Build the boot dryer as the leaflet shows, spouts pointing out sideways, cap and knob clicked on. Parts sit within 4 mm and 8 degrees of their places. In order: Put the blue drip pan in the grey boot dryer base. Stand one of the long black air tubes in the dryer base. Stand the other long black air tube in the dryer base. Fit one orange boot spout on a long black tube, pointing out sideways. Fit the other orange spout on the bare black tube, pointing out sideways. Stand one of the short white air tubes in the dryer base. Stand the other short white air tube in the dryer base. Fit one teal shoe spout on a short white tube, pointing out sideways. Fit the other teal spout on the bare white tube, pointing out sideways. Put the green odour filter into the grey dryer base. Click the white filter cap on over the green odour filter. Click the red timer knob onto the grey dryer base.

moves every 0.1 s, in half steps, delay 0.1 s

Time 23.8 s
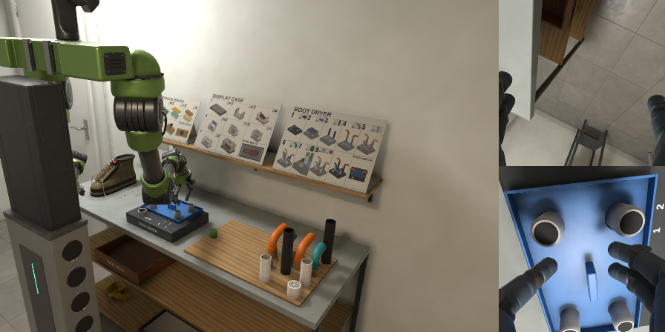C520 R430692645494600495441493420051t500466645i512534646m488534647e425640545 L297694630479590538465529411126t500575645i512426647m488426647e337647541

R645462426501516498500
R646464424503518500500
R646466424503520500500
R648466425503522500500
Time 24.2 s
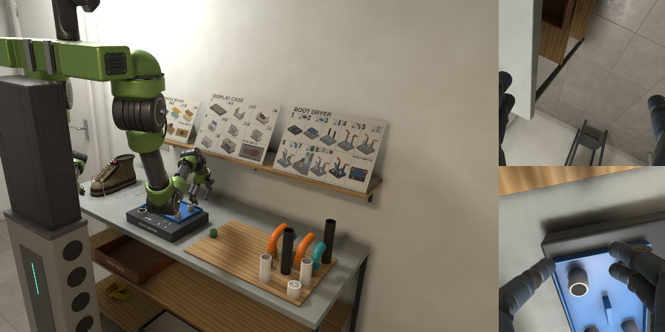C520 R458685631493600497433493426052t500465645i512534646m488534646e431644537 L297694630479590538465529411126t500575645i512426647m488426647e337647541

R648468425503526500500
R648470425504528498500
R648470425504532498500
R647470427504532498500
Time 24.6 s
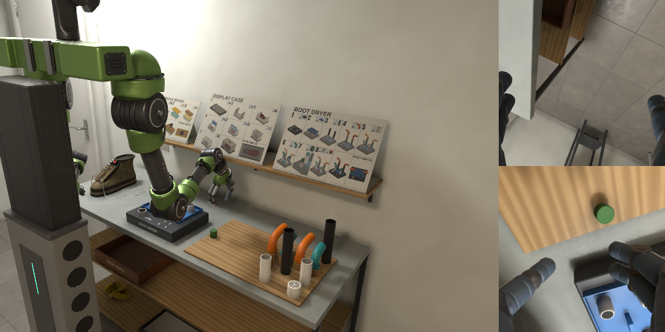C520 R482680620493600501422495437052t500465645i512534646m488534646e437645532 L297693630479590538465529411126t500575645i512426647m488426647e337647541

R645470426504536498500
R646472424504538498500
R646472424504540498500
R646474424504542498500
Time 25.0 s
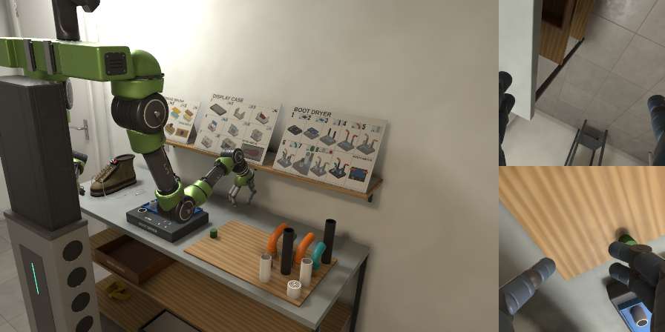C520 R507676608494600505411496455052t500465645i512534646m488534646e444644531 L297693630479590538465529411126t500575645i512426647m488426647e337647541

R648474425506544499500
R648476425507546498500
R648476425507550498500
R646476424507552498500
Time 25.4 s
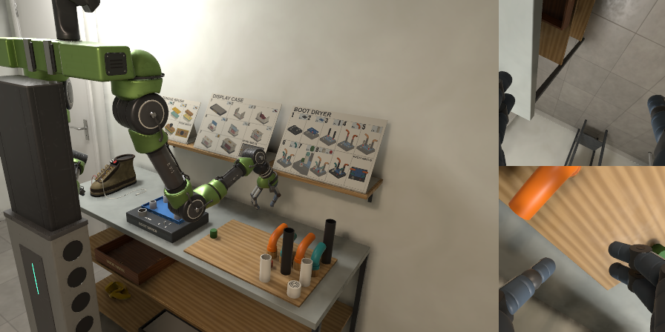C520 R528672598495599509403497476052t500465645i512534646m488534646e455640532 L297693630479590538465529411126t500575645i512426647m488426647e337647541

R646476424507556498500
R646478424507558498500
R646480424507560498500
R645480426508562496500
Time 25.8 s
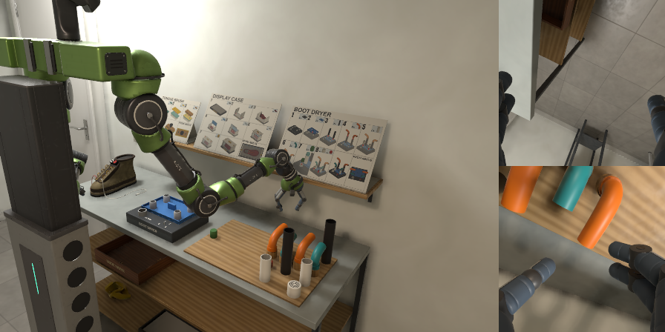C520 R553669586499599514400498508052t500465645i512534646m488534646e468634533 L297693630479590538465529411126t500575645i512426647m488426647e337647541

R644482424510564498500
R638484428510564498500
R619492435507556498500
R595498449505546497500
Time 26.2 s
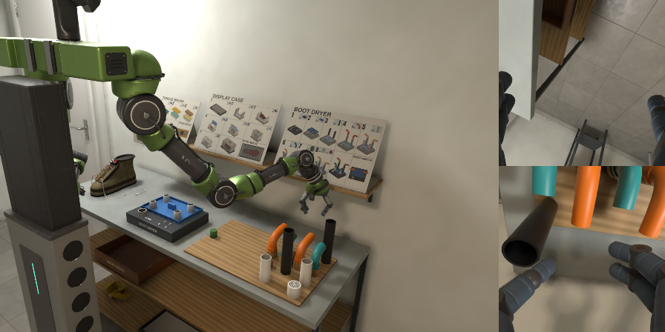C520 R577667574505598519409497542052t500465645i512534646m488534646e483623533 L298693630479590538465530411126t500575645i512426647m488426647e337647541

R557502466504530498500
hold
R505498494
hold
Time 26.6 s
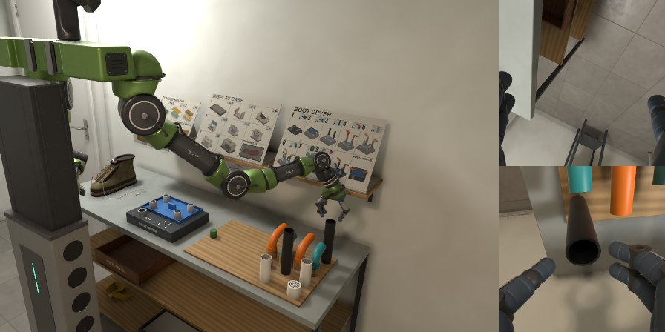C520 R587667568509598520418496557052t500465645i512534646m488534646e489618533 L298693630479590538465529411126t500575645i512426647m488426647e337647541

hold
hold
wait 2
R494496501
hold
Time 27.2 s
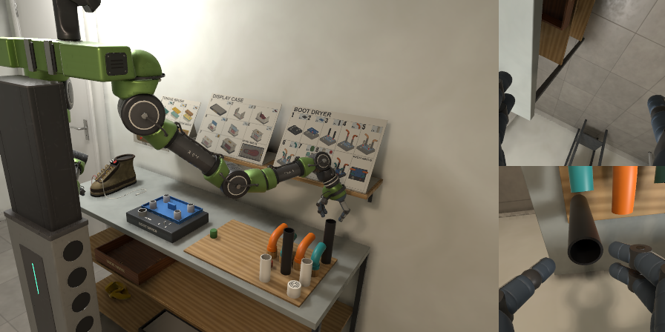C520 R587667568509598520418496557052t500465645i512534646m488534646e489618533 L298693630479590538465529411126t500575645i512426647m488426647e337647541

hold
hold
hold
R496514502
R496530505500498500500
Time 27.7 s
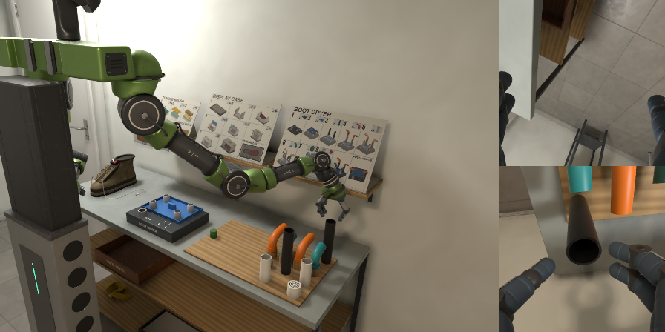C520 R587667569509598520418496557052t500465645i512534646m488534646e488618533 L298693630479590538465529411126t500575645i512426647m488426647e337647541

R498544506
R499548507
R501548508
R501546508
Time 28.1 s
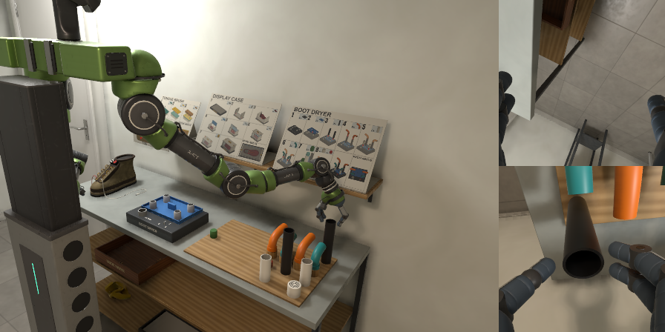C520 R587675570509598520417496556052t500465645i512534646m488534646e489618533 L298693630479590538465529411126t500575645i512426647m488426647e337647541

R501530506
R497516503
R497502500498500499500
hold
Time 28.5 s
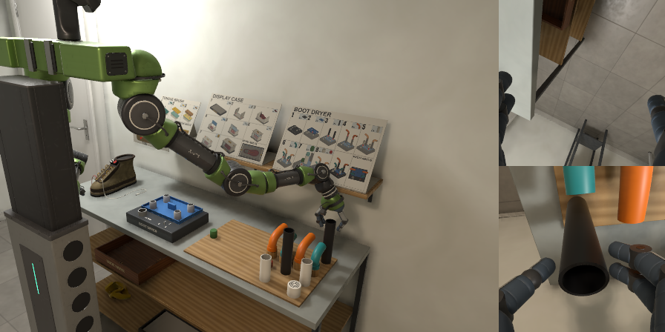C520 R587680571509598519417496556052t500465645i512534646m488534646e489617534 L298693630479590538465529411126t500575645i512426647m488426647e337647541

hold
R497496500500500500500
Rt500505500i500495500m500495500
hold
hold
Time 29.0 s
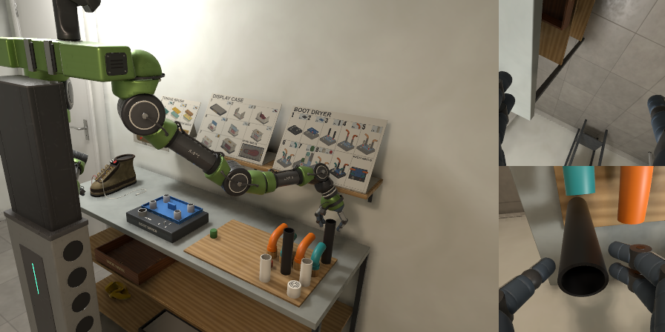C520 R587679571509598519417497556048t500467645i512532646m488532646e489616534 L298693630479590538465529411126t500575645i512426647m488426647e337647541

Rt500504500i500495500m500495500
Rt500504500i500495500m500495500
Rt500504500
Rt500504500i500495500m500495500
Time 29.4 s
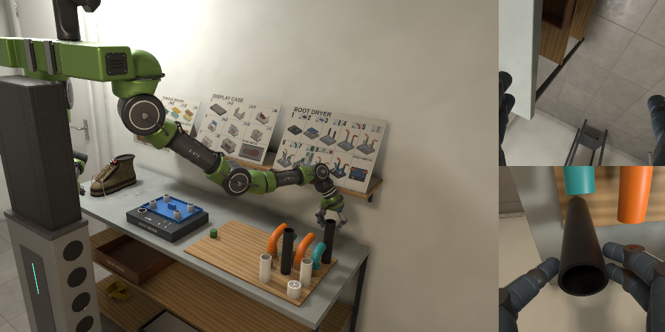C520 R587679571509598519417496556038t500472645i512527647m488526646e489616534 L298693630479590538465529411126t500575645i512426647m488426647e337647541

Rt500499500i500501500m500496500
Rt500501500i500499500m500501500
Rt500516495i500488497m500490497
Rt500531487i500476492m500479492
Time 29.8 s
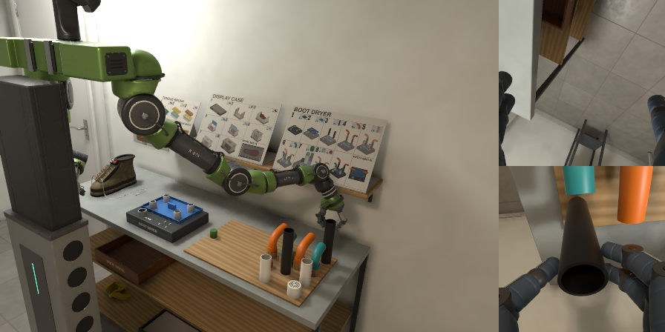C520 R587679571509598519417496556036t500473645i512526647m488525646e489616534 L298693630479590538465529411126t500575645i512426647m488426647e337647541

Rm500477492
R496486499503500497500t500528488i500474491m500477492
R494464501506500489500i500473490m500476491
R478438508509496479500t500528488
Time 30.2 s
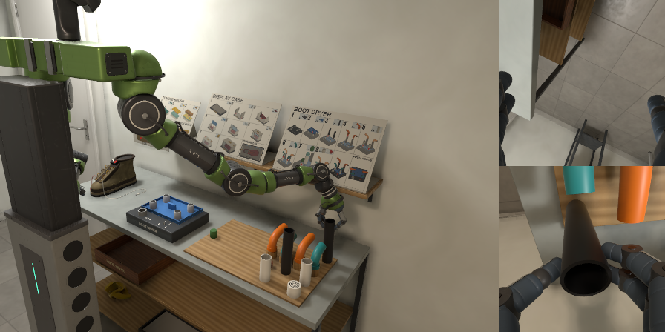C520 R587677571512597521417498556032t500476644i512526647m488524646e488618534 L298693630479590538465529411126t500575645i512426647m488426647e337647541

R454420521516492469500t500529487i500472490m500475491
R422410537518484463500t500532485i500470488m500473489
R391414553519478464500t500535482i500467486m500470488
R370424566516472469500t500536481i500466485m500469487
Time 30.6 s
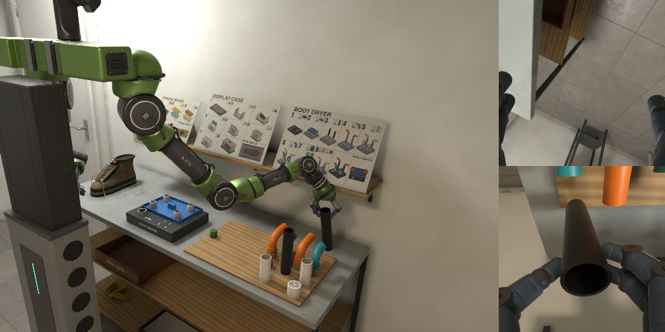C520 R575663578528591532413509549032t500476644i512526646m488524646e473632529 L298693630479590538465529411126t500575645i512426647m488426647e337647541

R358440577512468476500
R354452581508464484500
R351460582507462488500
R350466583505460491500
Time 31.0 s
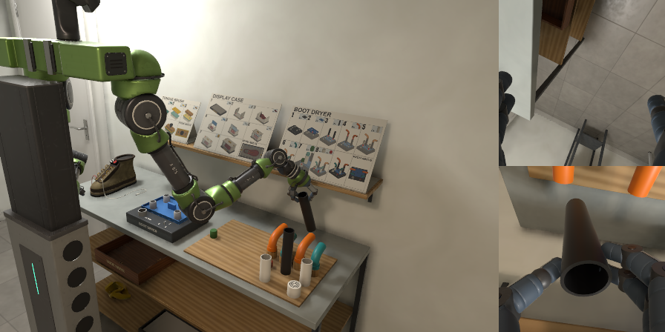C520 R552655591530586542407517532032t500476644i512526646m488523646e456641526 L297693630479590538465529411126t500575645i512426647m488426647e337647541

R350472583504460493500
R350476583502458494500
R350480583501456496500
R350482583500456497500
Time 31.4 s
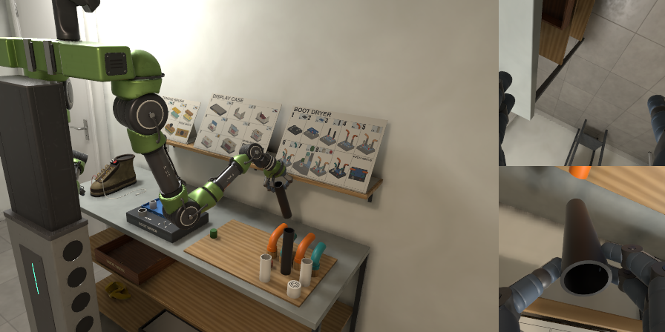C520 R530651603524585548403520513032t500476644i512526646m488523646e445645524 L297693630479590538465529411126t500575645i512426647m488426647e337647541

R350484583497454497500
R350486583497454497500
R350488583497454497500
R352490585496454499500
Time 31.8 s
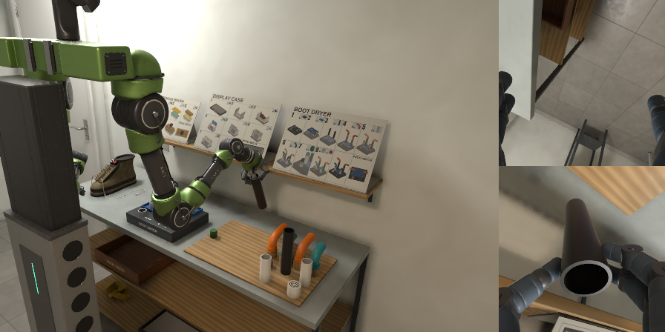C520 R502649619511585551404522484032t500476644i512526646m488523646e438646524 L297693630479590538465529411126t500575645i512426647m488426647e337647541

R352490585496452499500
R350492586494452501500
R350494583494452501500
R350496583493452499500
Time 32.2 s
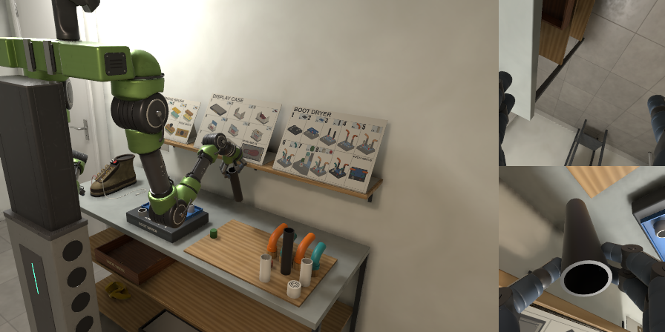C520 R481648631500587549410522461032t500476644i512526646m488523646e435646528 L297693630479590538465529411126t500575645i512426647m488426647e337647541

R350496583493454499500
R350498583491454498500
R352498585490454499500
R350500583488454498500
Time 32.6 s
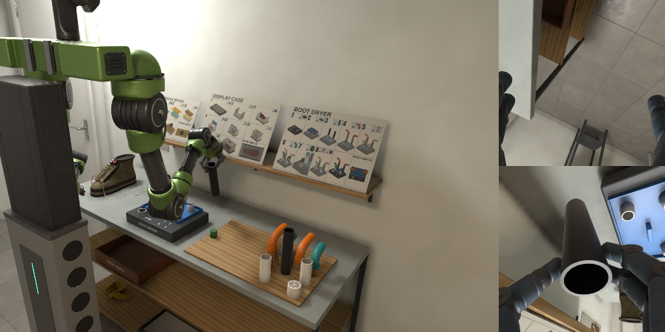C520 R456648645489590543424520438032t500476644i512526646m488523646e432644537 L297693630479590538465529411126t500575645i512426647m488426647e337647541

R350502583487456500500
R350504583486456498500
R350504583483458499500
R350506583478458498500
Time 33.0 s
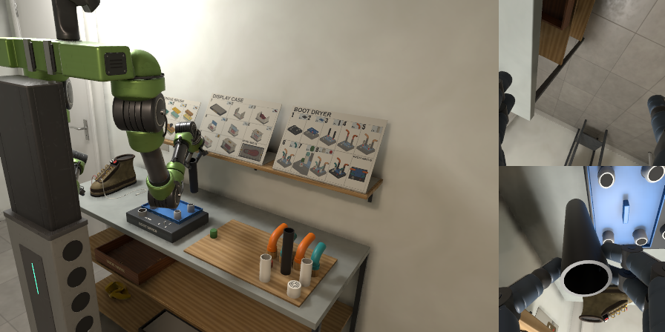C520 R428649661479594529445513418032t500476644i512526646m488523646e427638550 L297694630479590538465529411126t500575645i512426647m488426647e337647541

R348508582473460498500
R358512577470462498500
R377514564469466497500
R406516544471474497500
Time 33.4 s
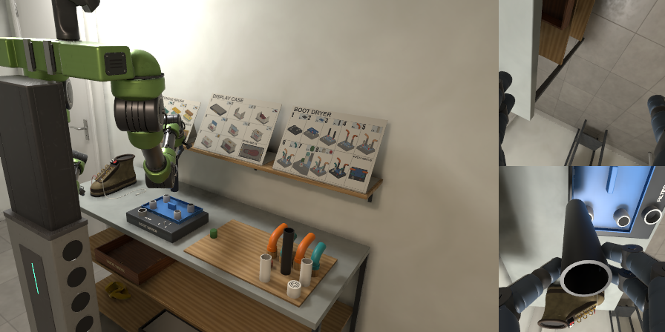C520 R407652672477597510462500408032t500476644i512526646m488523646e419624568 L297694630479590538465529411126t500575645i512426647m488426647e337647541

R444510524
hold
hold
R501498496500500500500
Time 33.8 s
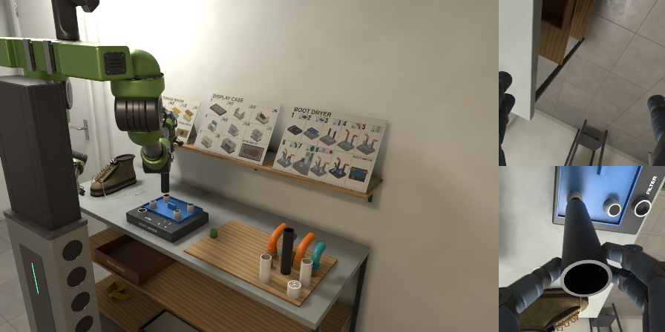C520 R400653675478598500468493406032t500476644i512526646m488523646e416618574 L297694630479590538465529411126t500575645i512426647m488426647e337647541

hold
hold
hold
Rt500535482i500465484m500469486
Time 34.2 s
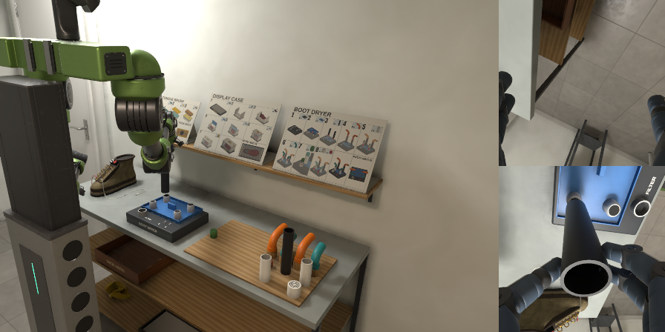C520 R400653675478598500468493406032t500476644i512526646m488523646e416618575 L297694630479590538465529411126t500575645i512426647m488426647e337647541

R503496497
R505496494
hold
hold
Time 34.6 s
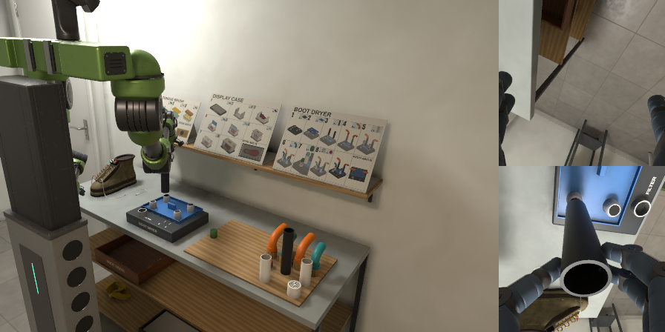C520 R400653675478598500468493406032t500476644i512526646m488523646e416618574 L297694630479590538465529411126t500575645i512426647m488426647e337647541

hold
hold
R501510496500500497500
R501522496
R501530496500500497500
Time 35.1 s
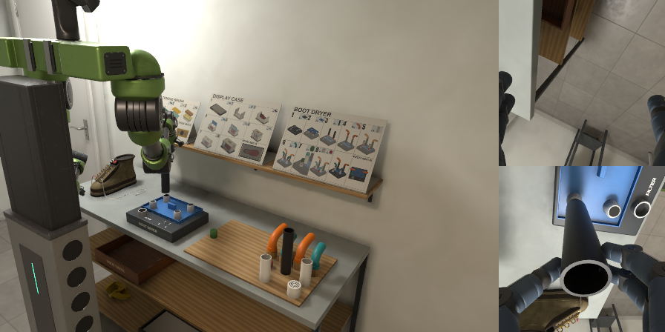C520 R400655675479598500468493406032t500476644i512526646m488523646e416618574 L297694630479590538465529411126t500575645i512426647m488426647e337647541

R501526496
R500522497
R500520497
R500520497
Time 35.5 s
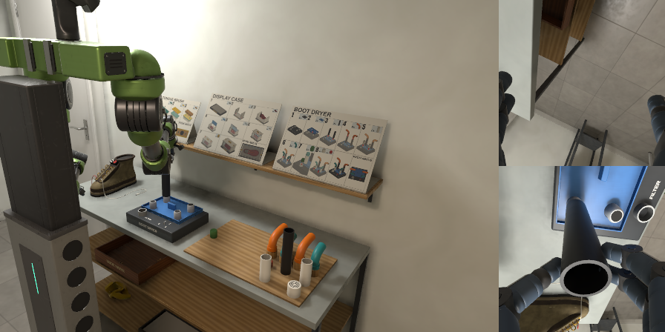C520 R400660675479598500468493406032t500476644i512526646m488523646e416619573 L297694630479590538465529411126t500575645i512426647m488426647e337647541

R501522496
R501526496
R501530496
R501532496
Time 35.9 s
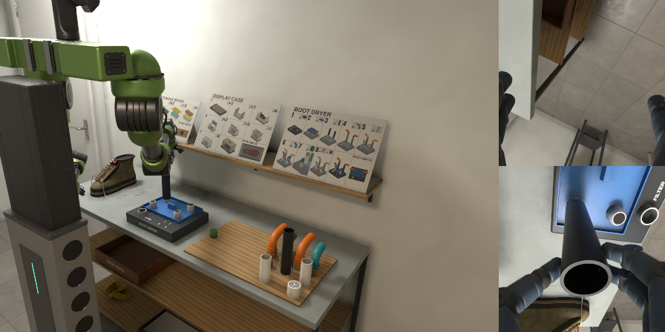C520 R400664675479598500468493406032t500476644i512526646m488523646e416620573 L297694630479590538465529411126t500575645i512426647m488426647e337647541

R501532496
R500522497
hold
hold
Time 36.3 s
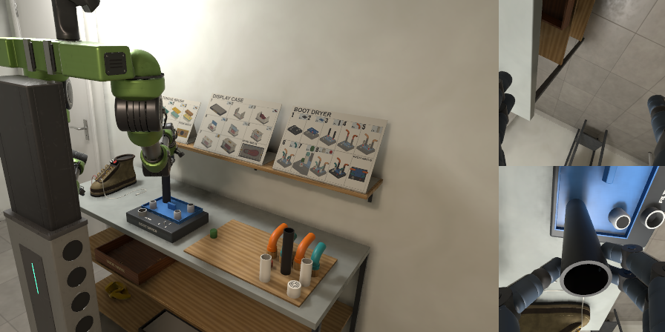C520 R400667675479598500468493406032t500476644i512526646m488523646e416620572 L297694630479590538465529411126t500575645i512426647m488426647e337647541

R503504497
R503504497
hold
Rt500519493i500481494m500483494
R501502496t500501500i500499500m500499500
R501500496t500499500i500501500m500501500
R500498497t500498500i500503500m500503500
R500484497t500497500i500503500m500503500
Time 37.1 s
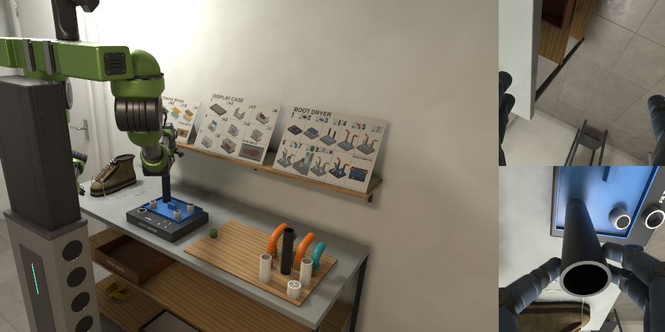C520 R400667675479598500468493406037t500473644i512528647m488526646e416620573 L297694630479590538465529411126t500575645i512426647m488426647e337647541

R501460496t500493500i500506500m500508500
R513438485t500492501m500508500
R535430464500504500500t500494501m500506500
R561438439500508500500
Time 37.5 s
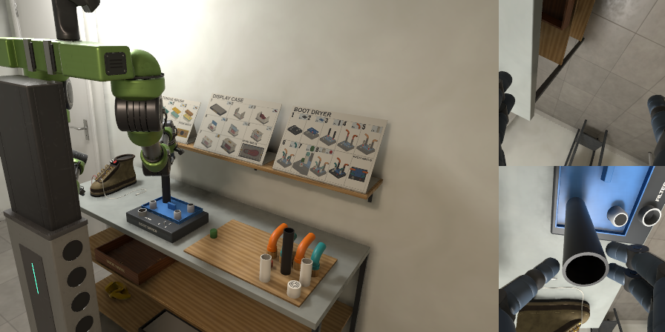C520 R401661674480598500468493406049t500467645i512533646m488532646e417621572 L297694630479590538465529411126t500575645i512426647m488426647e337647541

R584452421498514499500
R597466409498516499500
R603478404496518499500
R606484401496518499500
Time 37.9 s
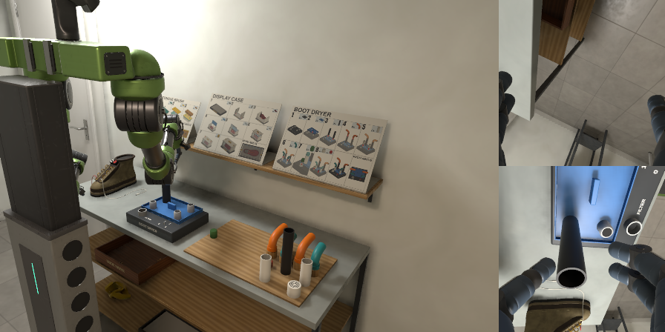C520 R416653660480598502459493409052t500465645i512534646m488534646e422629563 L297694630479590538465529411126t500575645i512426647m488426647e337647541

R606490401496520499500
R606494401497520497500
R606496401497522497500
R608498402497522497500
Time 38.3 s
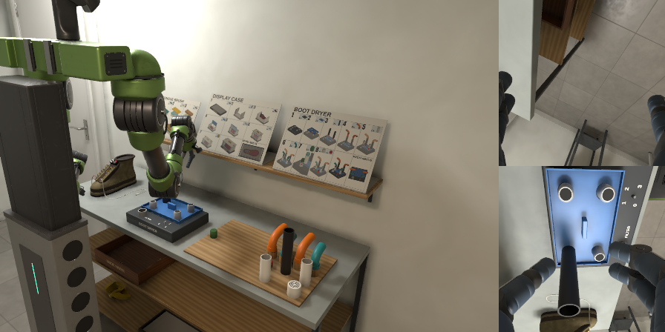C520 R431652646481598502450493413052t500465645i512534646m488534646e428637552 L297694630479590538465529411126t500575645i512426647m488426647e337647541

R608500402497524497500
R608502402494524498500
R606504401494526498500
R605504402495528496500
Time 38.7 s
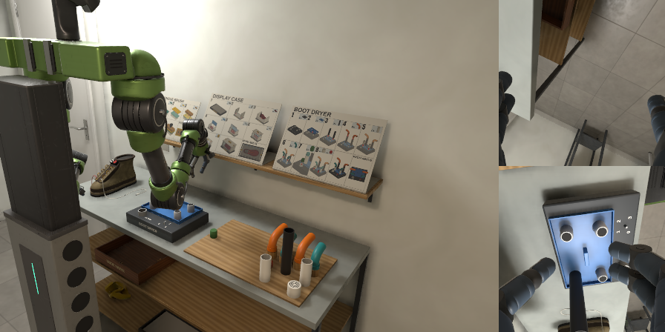C520 R452652629482598503438491422052t500465645i512534646m488534646e433641542 L297694630479590538465529411126t500575645i512426647m488426647e337647541

R605506402495528496500
R605506402495530496500
R605508402495530496500
R605508402495532496500
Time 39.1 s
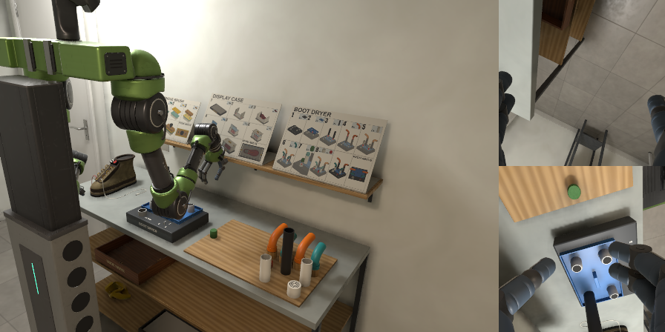C520 R469653613485599504425491434052t500465645i512534646m488534646e436644533 L297693630479590538465529411126t500575645i512426647m488426647e337647541

R603510404495532496500
R605510405495534496500
R605510405495534496500
R606510404495536496500
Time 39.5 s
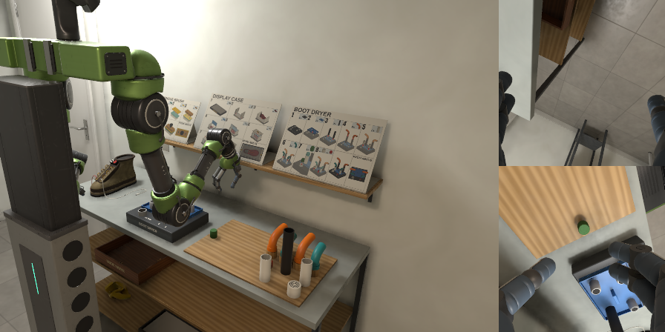C520 R484655600487599504415491447052t500465645i512534646m488534646e439646526 L297693630479590538465529411126t500575645i512426647m488426647e337647541

R605512402495536496500
R605512405494538495500
R605514405494538495500
R604514407494540495500
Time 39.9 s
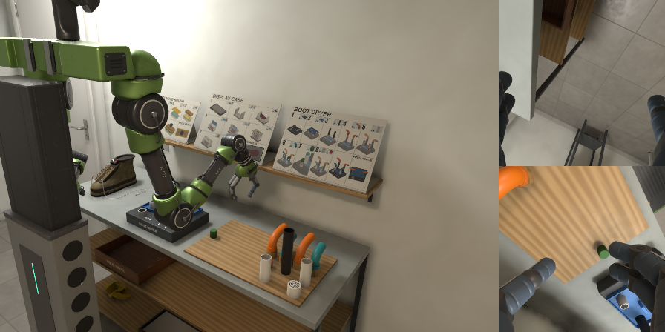C520 R502657584489599504406491466052t500465645i512534646m488534646e442646522 L297693630479590538465529411126t500575645i512426647m488426647e337647541

R605516405494542495500
R605516408494542495500
R605518408494544495500
R607520409494544495500
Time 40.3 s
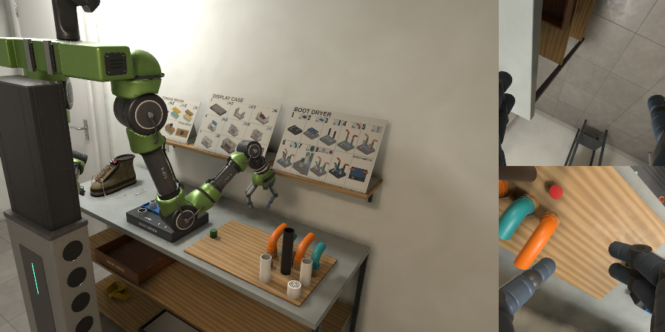C520 R522660567493600503401493493052t500465645i512534646m488534646e447645520 L297693630479590538465529411126t500575645i512426647m488426647e337647541

R607522409494546495500
R602524418494542495500
R589526434495538496500
R564522454495528496500
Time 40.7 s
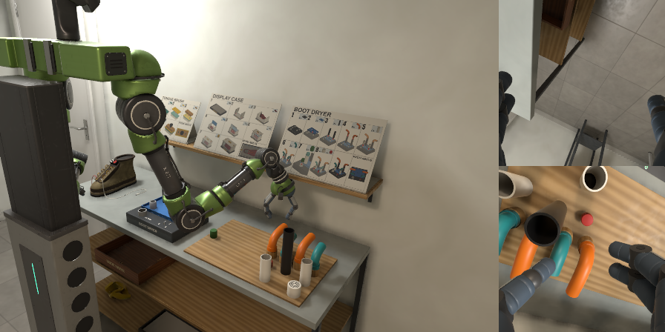C520 R540665554495600502402495517052t500465645i512534646m488534646e455643520 L297693630479590538465529411126t500575645i512426647m488426647e337647541

R537512474
hold
hold
hold
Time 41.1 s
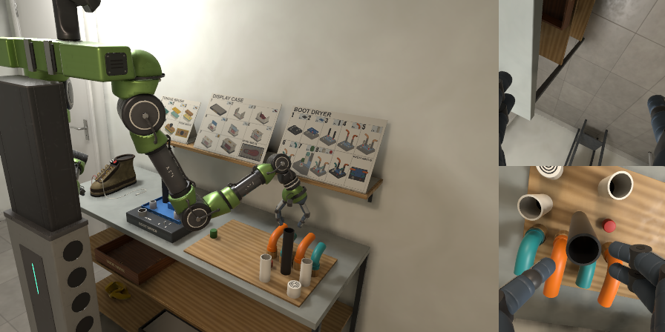C520 R545666551496600501403496524052t500465645i512534646m488534646e457642520 L298693630479590538465529411126t500575645i512426647m488426647e337647541

hold
hold
hold
R496500502 L498500499
hold
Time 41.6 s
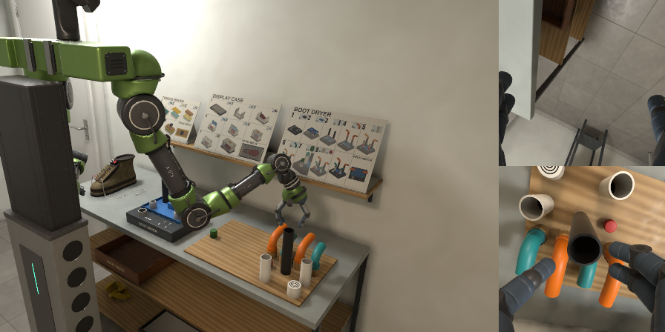C520 R544666551496600501403496524052t500465645i512534646m488534646e457642520 L298693630479590538465529411126t500575645i512426647m488426647e337647541

hold
hold
hold
R494514498500498500500
R493530496502496501500
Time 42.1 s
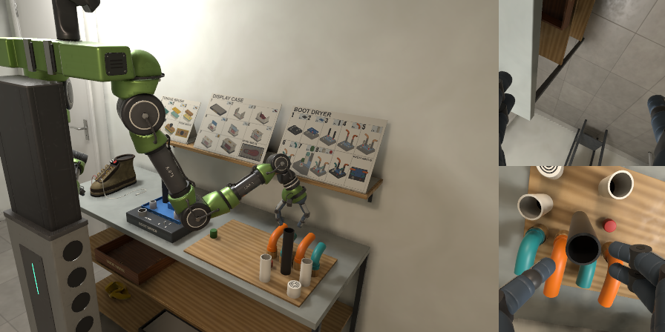C520 R544668551496600501403496524052t500465645i512534646m488534646e457642520 L297693630479590538465529411126t500575645i512426647m488426647e337647541

R493544496
R495548496
R497550497
R498546499
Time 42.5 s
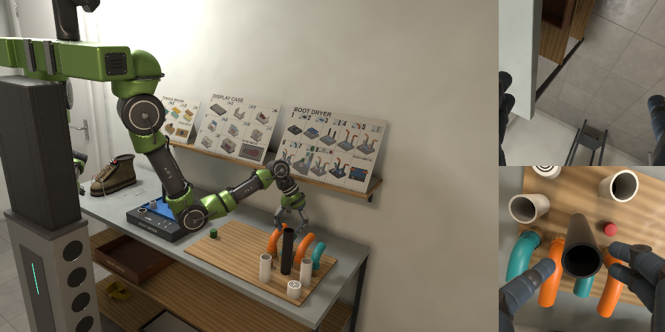C520 R543675551495600501403495523052t500465645i512534646m488534646e454644518 L297693630479590538465529411126t500575645i512426647m488426647e337647541

R498532499
hold
hold
hold
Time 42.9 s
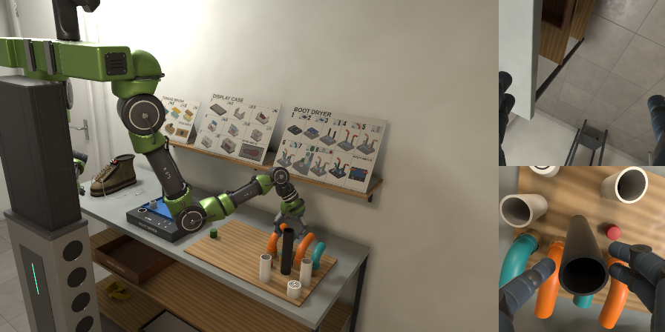C520 R544679551496600501403495523052t500465645i512534646m488534646e453644518 L297693630479590538465529411126t500575645i512426647m488426647e337647541

hold
Rt500505500i500495500m500496500
hold
Rm500496500
Rt500504500i500495500m500496500
Rt500504500i500495500m500496500
